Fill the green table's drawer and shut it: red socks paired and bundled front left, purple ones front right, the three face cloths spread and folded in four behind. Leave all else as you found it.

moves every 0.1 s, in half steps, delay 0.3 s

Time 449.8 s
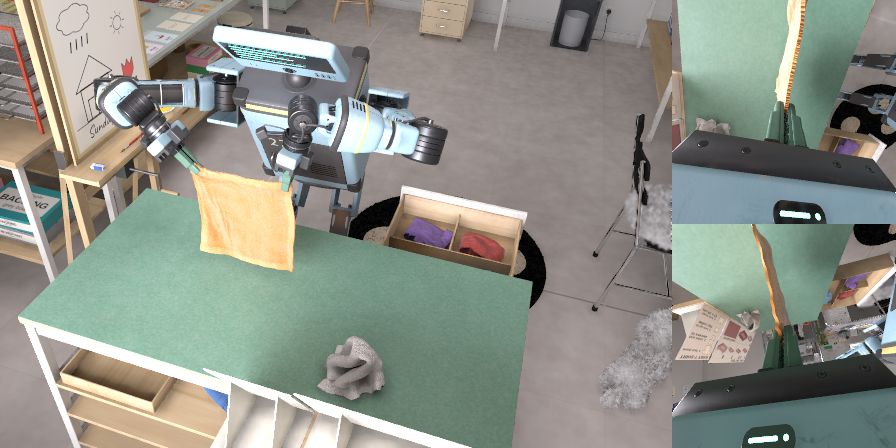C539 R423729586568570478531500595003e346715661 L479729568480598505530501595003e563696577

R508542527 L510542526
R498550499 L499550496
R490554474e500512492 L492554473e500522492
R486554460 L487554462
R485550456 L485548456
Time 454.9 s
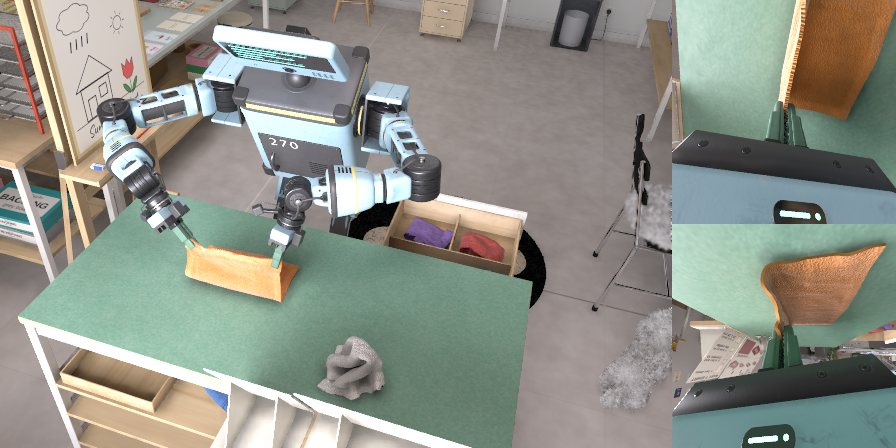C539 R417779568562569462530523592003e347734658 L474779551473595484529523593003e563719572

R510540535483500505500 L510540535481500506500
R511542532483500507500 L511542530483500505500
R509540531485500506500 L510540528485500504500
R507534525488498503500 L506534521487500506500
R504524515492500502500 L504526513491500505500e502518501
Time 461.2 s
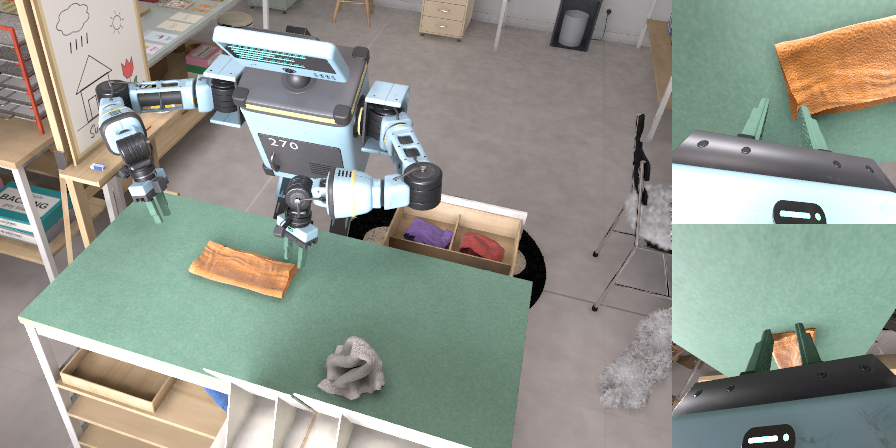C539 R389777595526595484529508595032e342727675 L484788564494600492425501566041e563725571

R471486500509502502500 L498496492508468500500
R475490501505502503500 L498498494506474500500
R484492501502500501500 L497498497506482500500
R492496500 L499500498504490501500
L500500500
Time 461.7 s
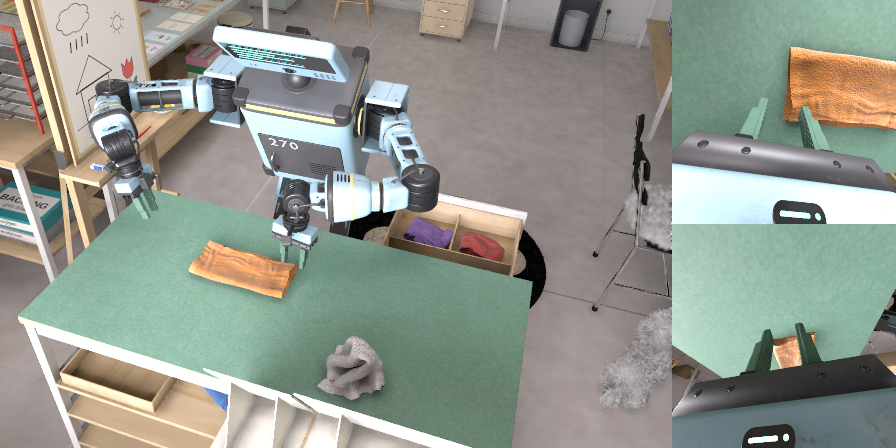C539 R381774595526596490530502595032e342726674 L484788562495600499409496541044e562726571

hold
R500500500
L500502500
L498508501
L494518502
L490530501e491508498
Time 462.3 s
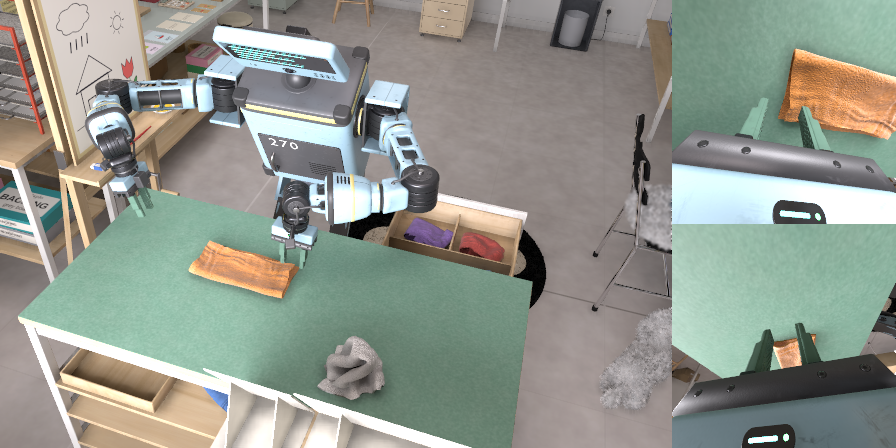C539 R378772595525597492530500595032e342726674 L484787562495600502405494530044e562727571

L488538501499500502503
L486540502
L486540502501500502500
L490532501
L494522502
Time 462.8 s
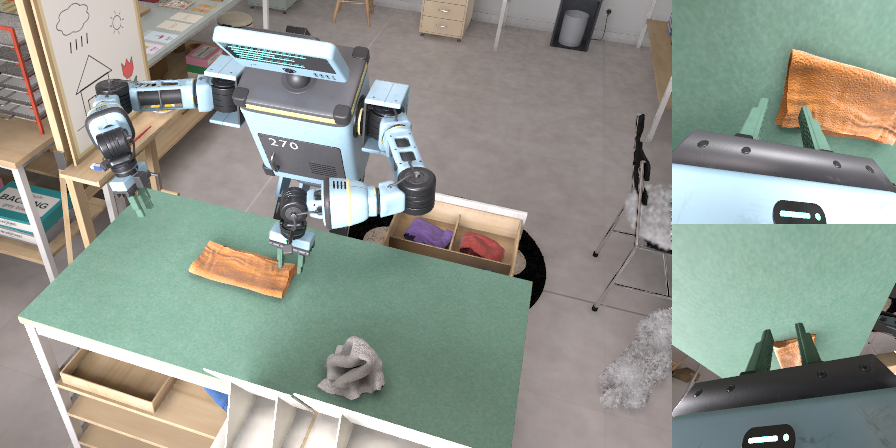C539 R378772595525597492530500595032e342726674 L482794562494600502405494530044e560729571

L496512501
hold
hold
L500500500
hold
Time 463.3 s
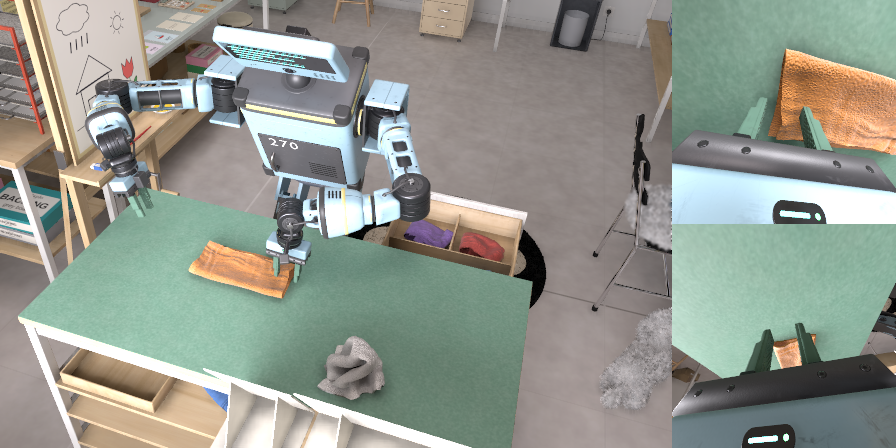C539 R378772595525597492530500595032e342726674 L479801563493600502405493530047e558734571

L500504500
L500506500
L500508500
L500508500
L500508500
L500508500
L500508500
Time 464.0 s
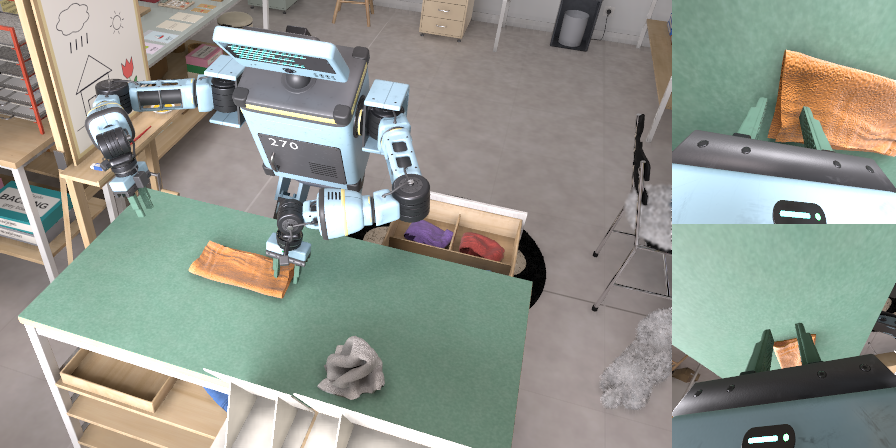C539 R378772595525597492530500595032e342726674 L479802563493600502405493530047e557734571

L500508500
L500508500
L498508501501500502492
L496506501
L496504501500500500491
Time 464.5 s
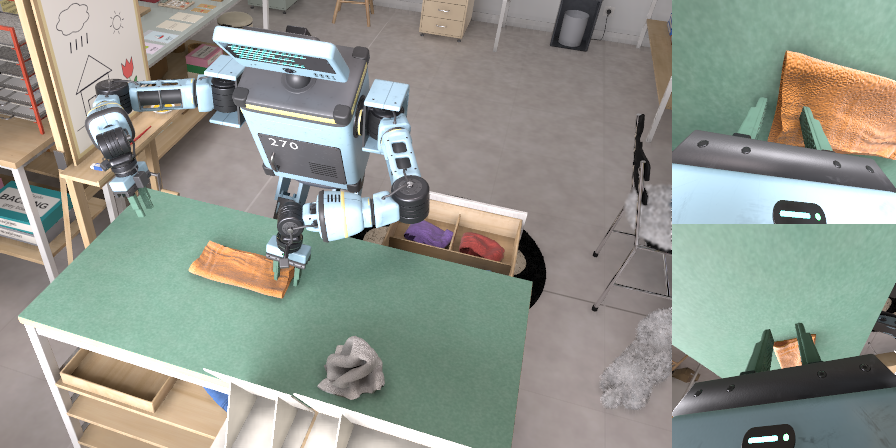C539 R378772595525597492530500595032e342726674 L479805563493600502405493530047e557736571

L494504502
L494506502499500498490
L493506504499500498490
L495508504499500498490
L492508502
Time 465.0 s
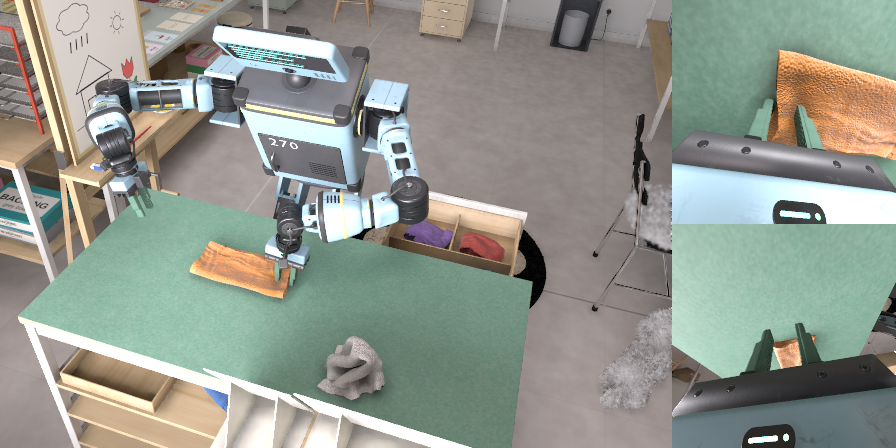C539 R378772595525597492530500595032e342726674 L478805563492600502405492530031e557736571

L494508502500500500495
L492508502500500500500
L492508502499500498495
L493508504500500500495
L493508504
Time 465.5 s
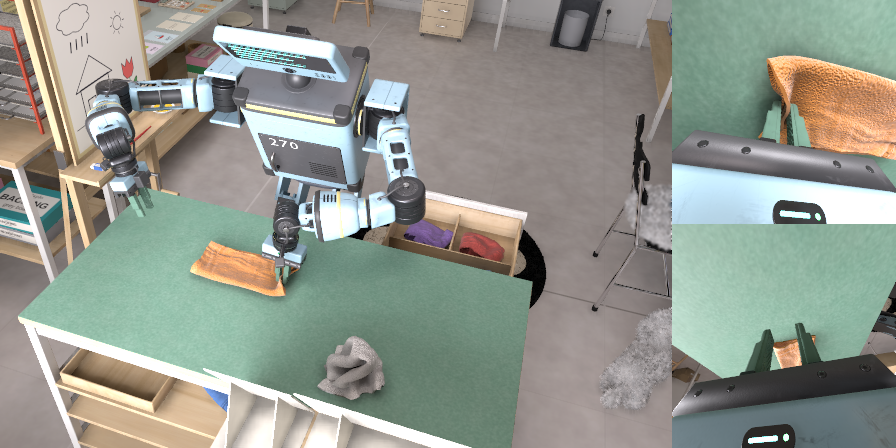C539 R378772595525597492530500595032e342726674 L476805564492600502405492531010e555736571

L494508502
hold
hold
hold
L499496502499500498500
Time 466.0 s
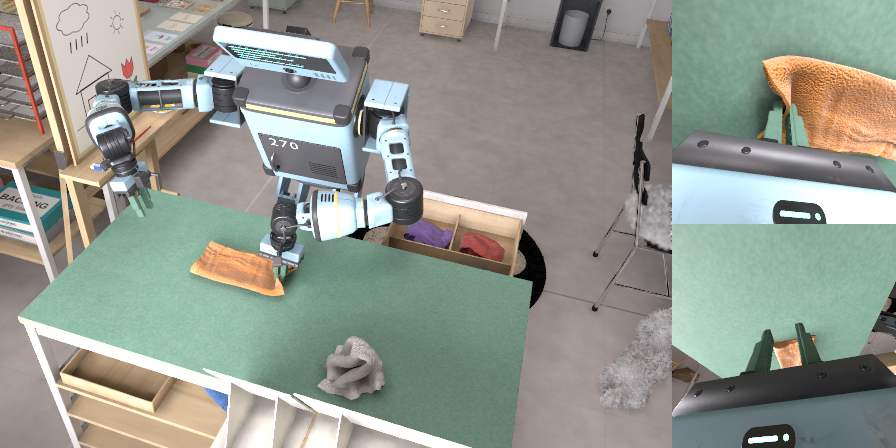C539 R378772595525597492530500595032e342726674 L475805564492600502405492531007e553737571

L497482503501500496500
L493464504501498496500
L492452507498498494500
L486448508498500494500
L481450508499500496500
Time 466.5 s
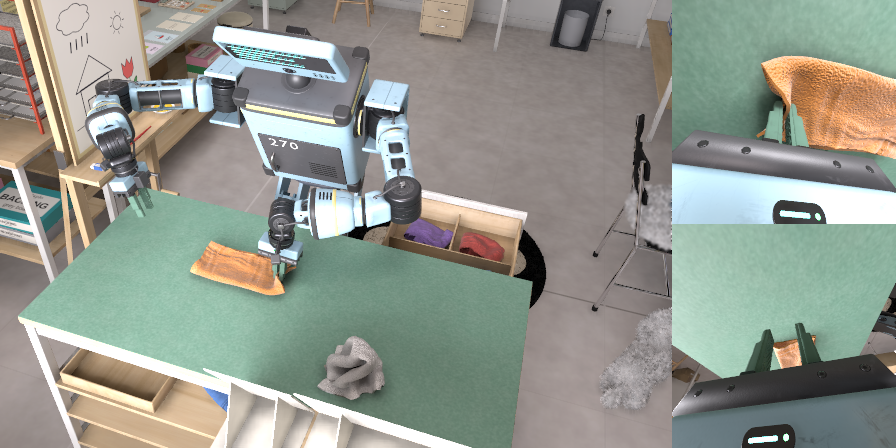C539 R378772595525597492530500595032e342726674 L474802564494600502405494530006e552736570

L476454509499500496500
L470456511499500496500e460468499
L464460513499500496500
L461468516499500496500
L457476517499502498500
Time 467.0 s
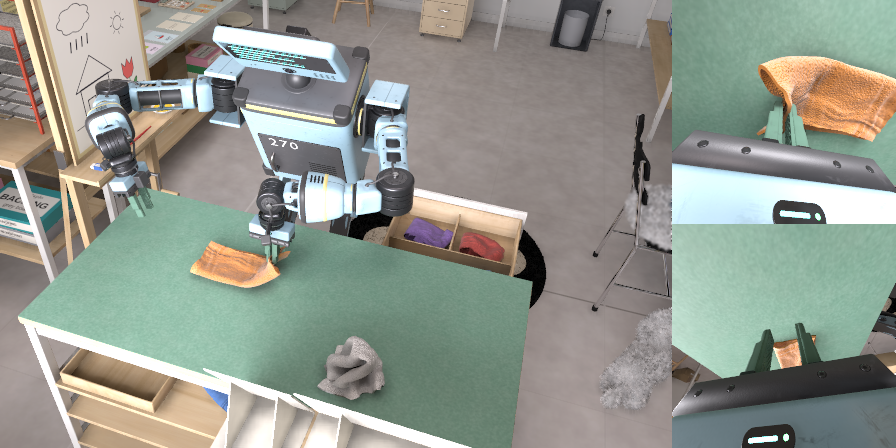C539 R378772595525597492530500595032e342726674 L469789567499600501405498530006e546729570

L454480515
L462486513500502500500
L472492510
L485496506
hold
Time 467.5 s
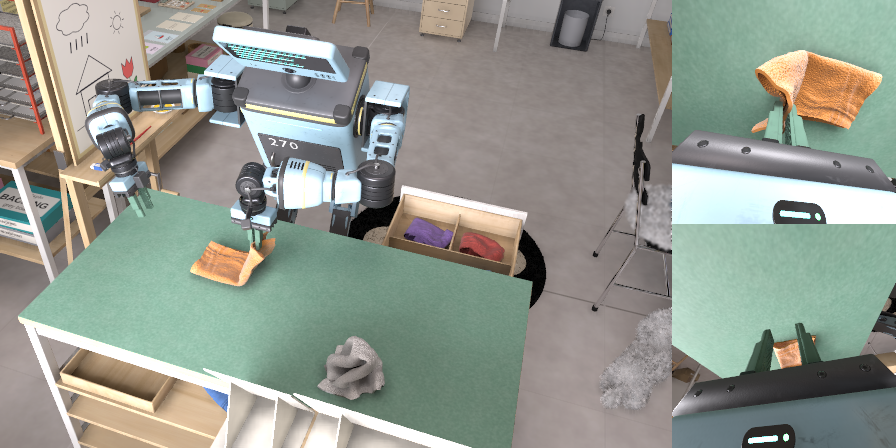C539 R378772595525597492530500595032e342726674 L457781571501600500405501531006e534724570

hold
hold
L488502503
L477504507
L466506512
L458510514501502502500
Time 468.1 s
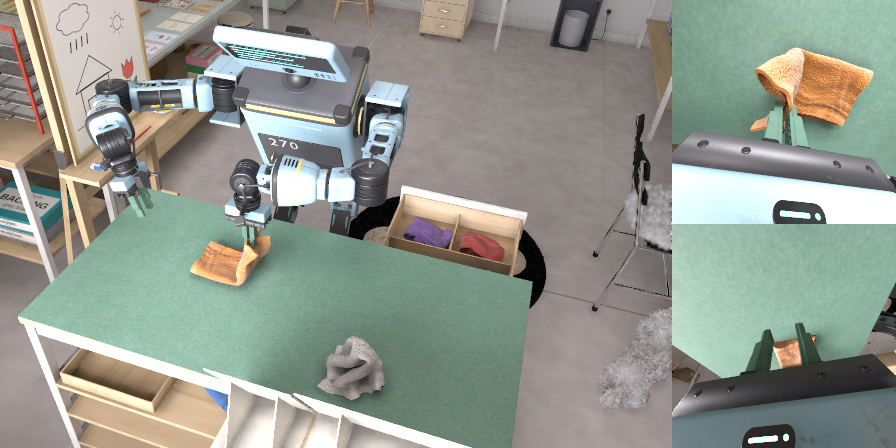C539 R378772595525597492530500595032e342726674 L454780572501600500405501531006e530723571

L454512515e460502512
L457514517
L459518516
L460524514
L462526513500502500500
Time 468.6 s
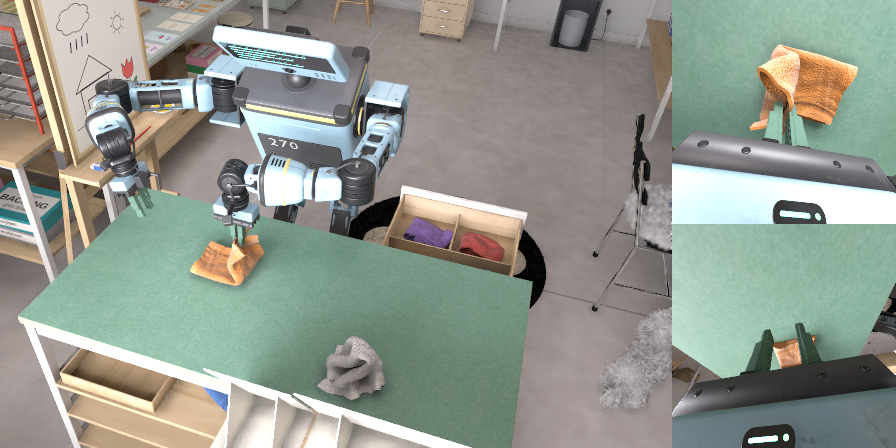C539 R378772595525597492530500595032e342726674 L445782575500600500405500532006e521724573

L464530513
L465532514
L465532514501502502500
L464530513
L466530512
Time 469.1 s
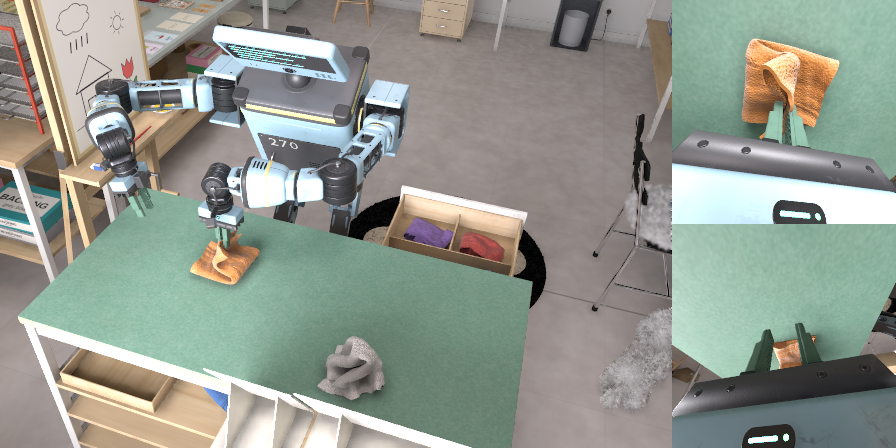C539 R378772595525597492530500595032e342726674 L434789578500600500406500533006e510728578

L474526510
L481518507
L488508503
L496502501
hold
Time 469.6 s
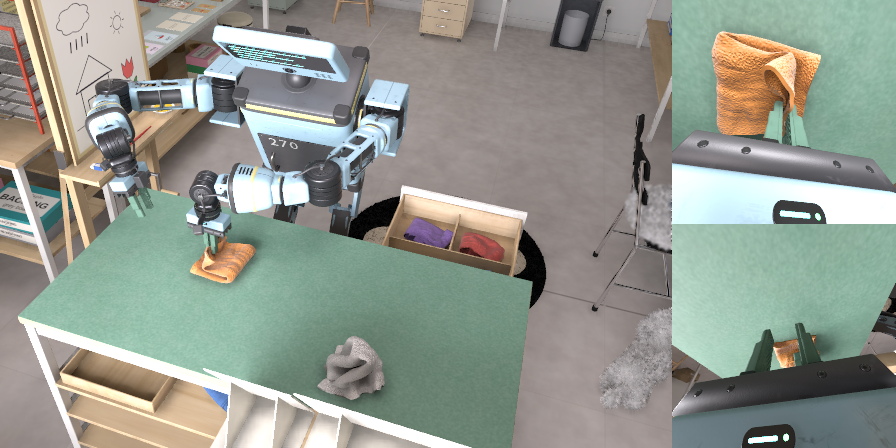C539 R378772595525597492530500595032e342726674 L425796582500600501406500534006e501734583

hold
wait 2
L498510501
L496516501499500498511
L494512502
L494504502500500500518
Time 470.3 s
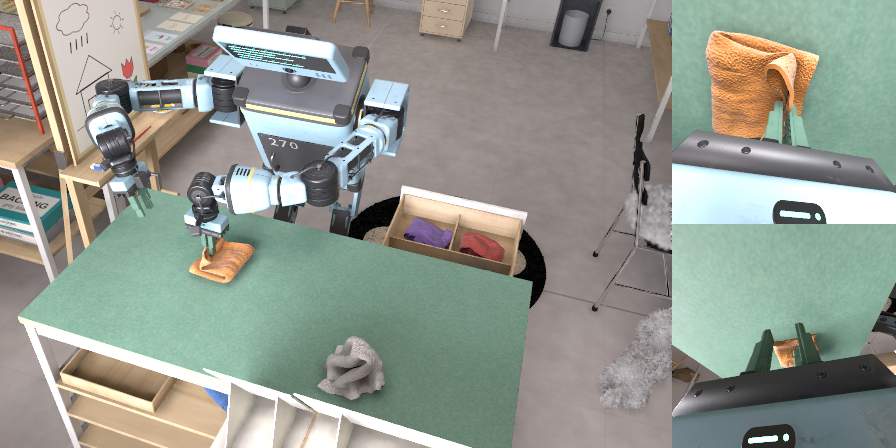C539 R378772595525597492530500595032e342726674 L424798582500600500406499534006e500734584

L494490502e496488501
L494478502500498500509
L498470501
L501466502500500500506
L502464499
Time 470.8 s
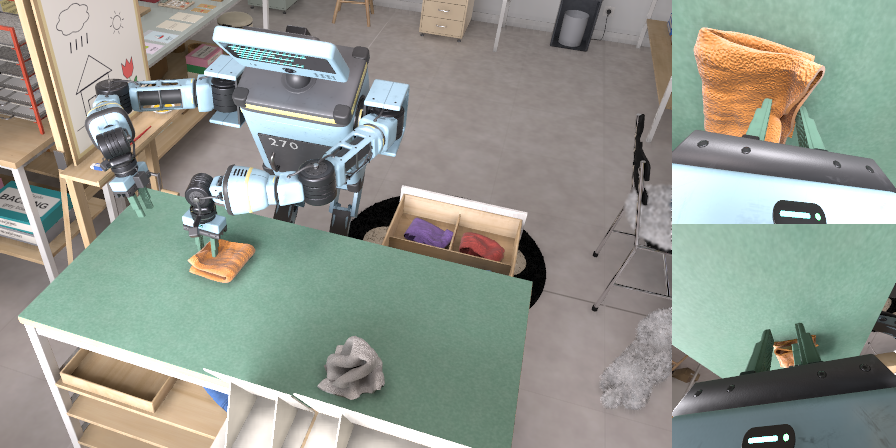C539 R378772595525597492530500595032e342726674 L422799583500600500406500534040e498734585

L502464499500500500503
L502470499
L502478501
L502488499
hold
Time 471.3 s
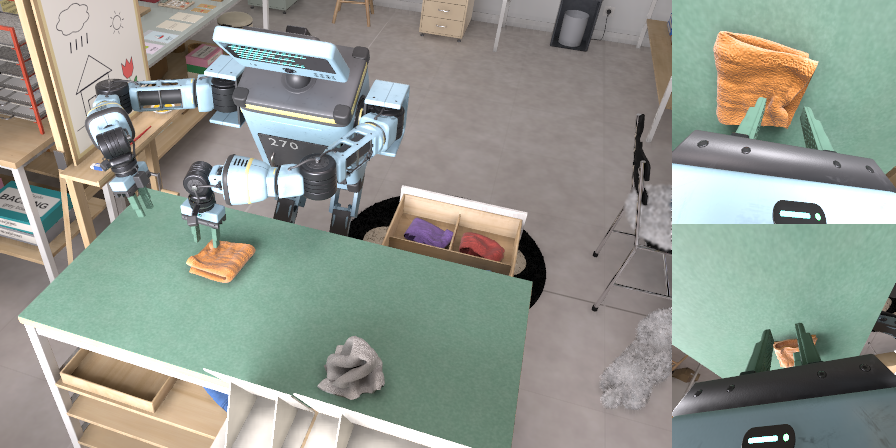C539 R378772595525597492530500595032e342726674 L422790583500600500406500533049e498730585

hold
hold
L513500496
L528500490501500502503
L543502483e546494472
L551502481501498504504
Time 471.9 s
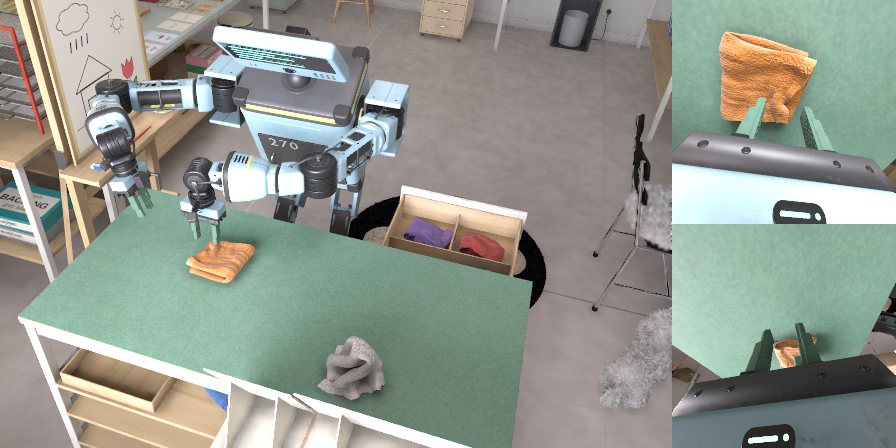C539 R378772595525597492530500595032e342726674 L422787583500600500406500533049e498728584

L551504481
L547506484501498504506
L542508486501498504500
L538512487501498504500
L532522489502498506500
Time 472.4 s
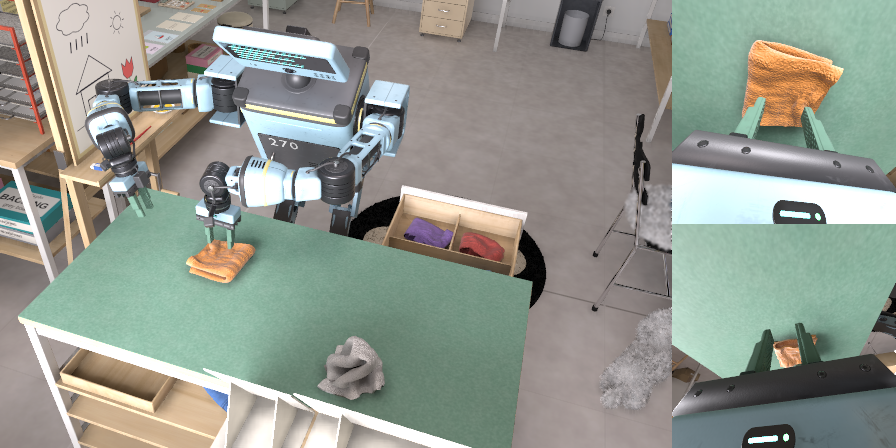C539 R378772595525597492530500595032e342726674 L434788579498600501405498532053e511728577

L526530490502498508500
L519532493502500506500
L511528495501500504500
L506516498
hold
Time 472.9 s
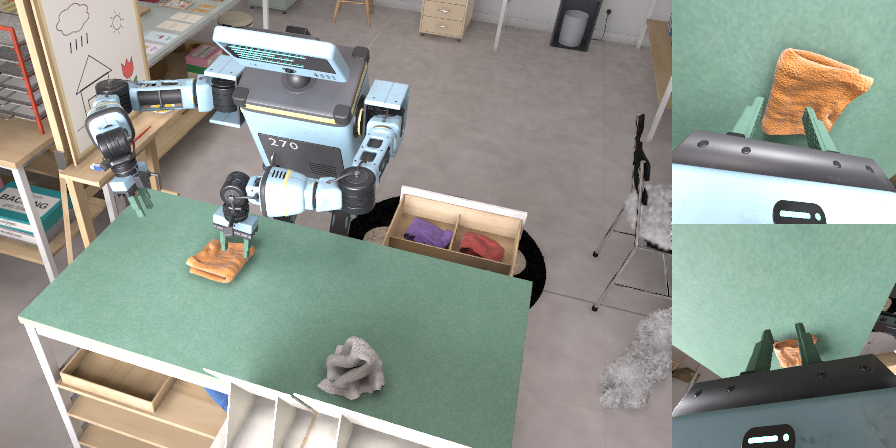C539 R378772595525597492530500595032e342726674 L444793576492600502405492530055e524732573

hold
L500518500502500501500e500504500
L498532501
L500524500
hold
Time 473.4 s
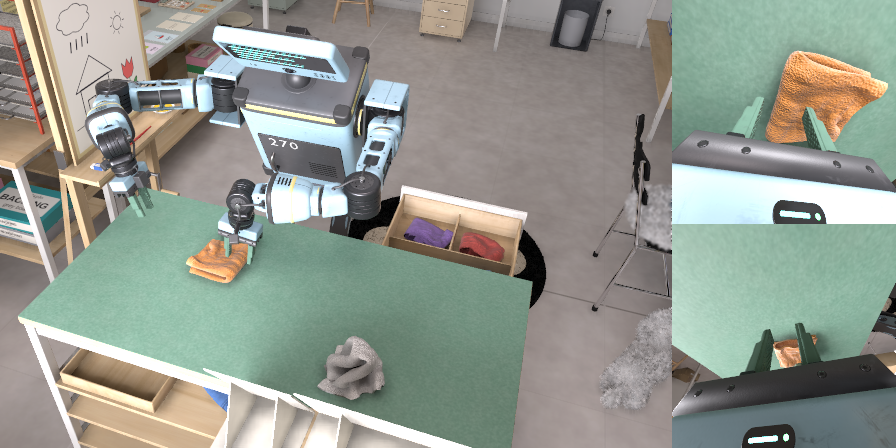C539 R378772595525597492530500595032e342726674 L445797575490600502405490530055e526734572

hold
hold
L499502498
L499506498
L500508500
L500506500
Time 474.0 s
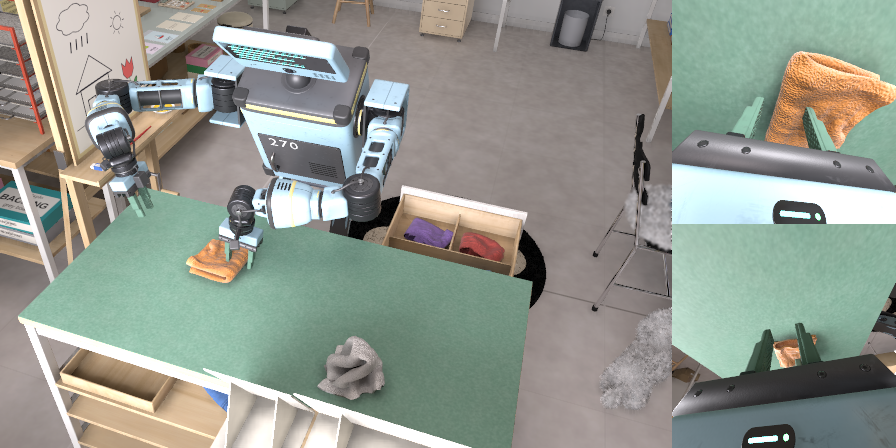C539 R378772595525597492530500595032e342726674 L445801575490599503405489530055e526736572

L500506500
L498508501
L498508501
L500508500
L498506501500500500492
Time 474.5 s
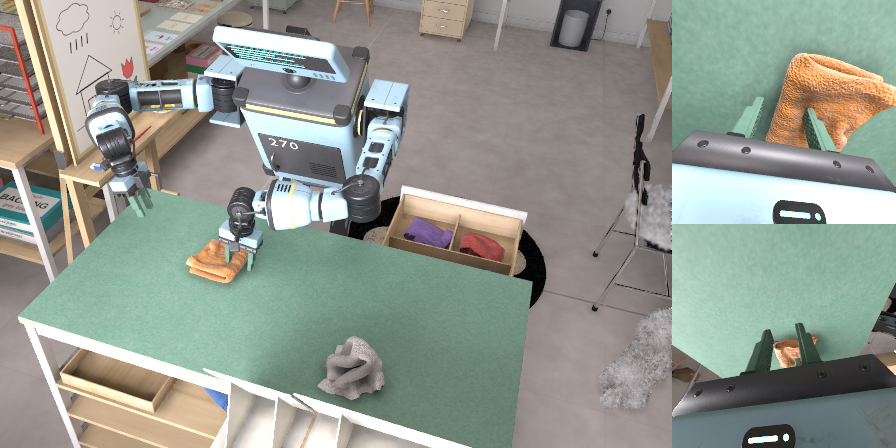C539 R378772595525597492530500595032e342726674 L445803575490599503405489530055e526737573

L496504501
L495504504500500500492
L495504504
L494504502501500498492
L493504504
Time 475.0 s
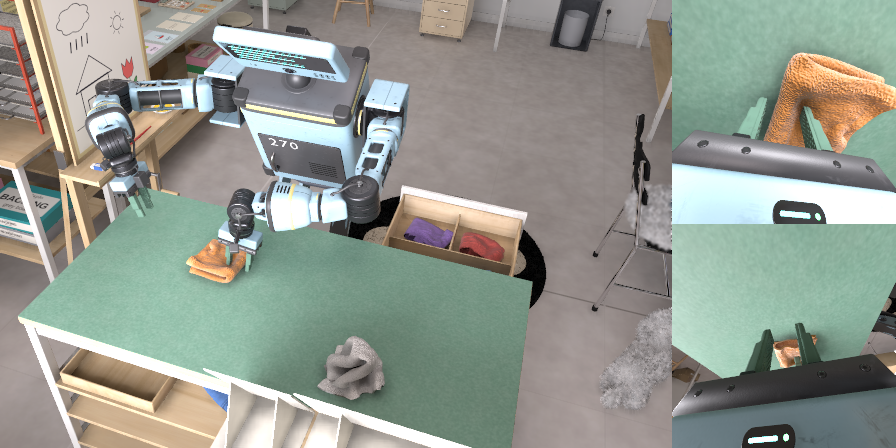C539 R378772595525597492530500595032e342726674 L445804575489599503405489530047e526738573

L495506504499500498490
L492506502
L494508502500500500490
L493508504500500500490
L495508504501500498492
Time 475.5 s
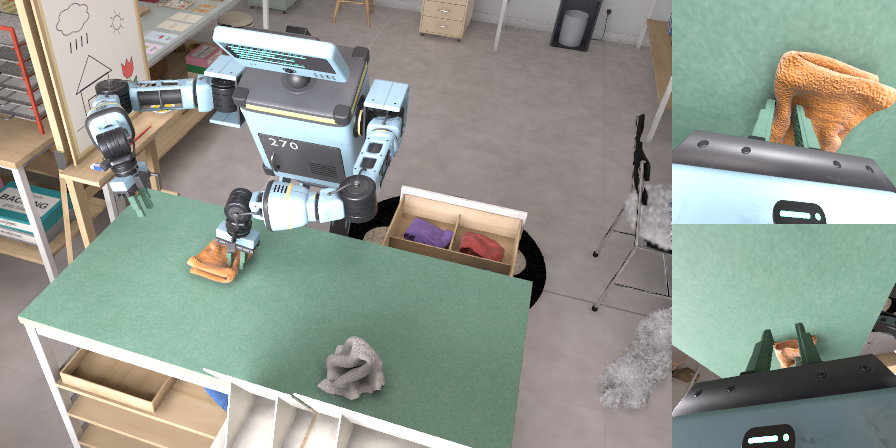C539 R378772595525597492530500595032e342726674 L443804576490599504405489530024e524738573

L493508504
L493508504500500500493
L493508504500500500493
L495508504502500499494
L497508503502500499494
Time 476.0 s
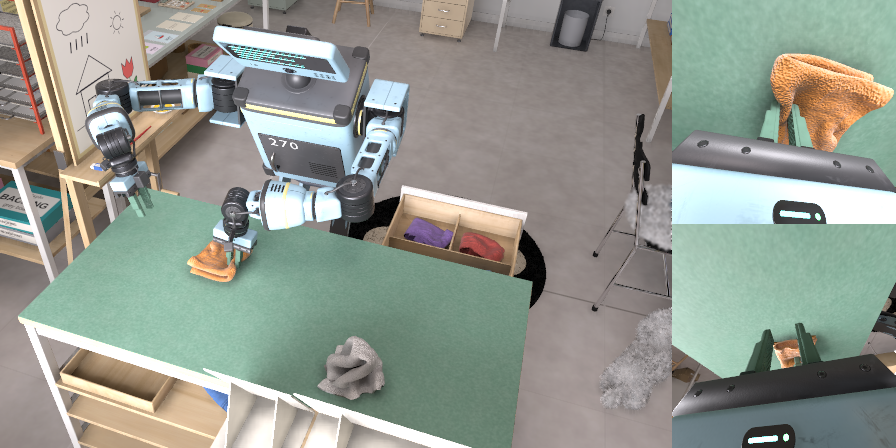C539 R378772595525597492530500595032e342726674 L441804576490599504405489530013e522738574

L499508502500500500494
L499508502
hold
hold
L493496504
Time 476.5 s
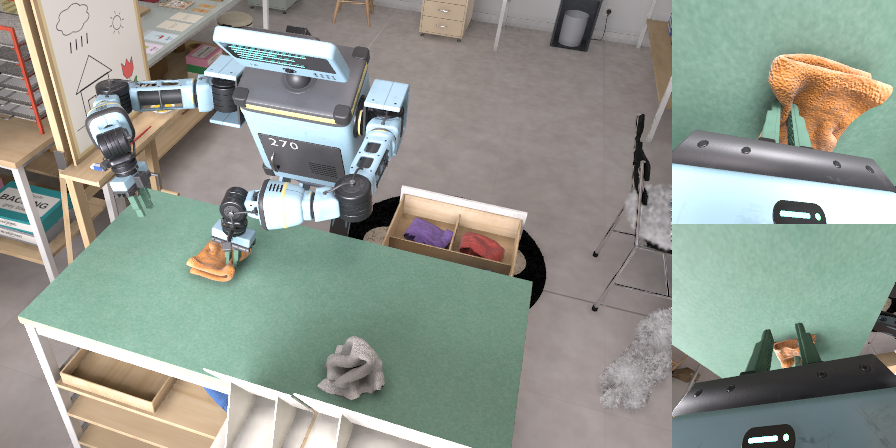C539 R378772595525597492530500595032e342726674 L440803576490599503405489530011e521738574

L487484506499500496500
L481468507498500494500
L479452508498500494500
L485444506498500492500
L491444505498500492500
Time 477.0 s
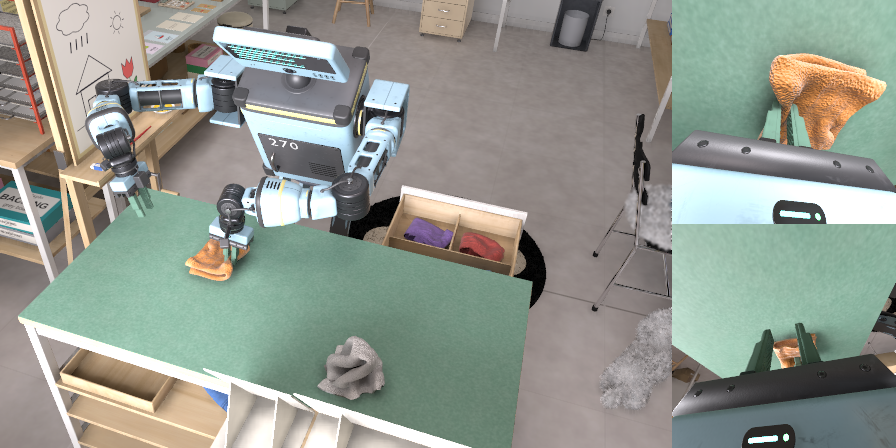C539 R378772595525597492530500595032e342726674 L438801577492600503405491530010e519737575

L497442503498500494500e485460504
L500438500498500494500e488458503
L500436500e490460503
L501442502499502496500
L502448499499500496500
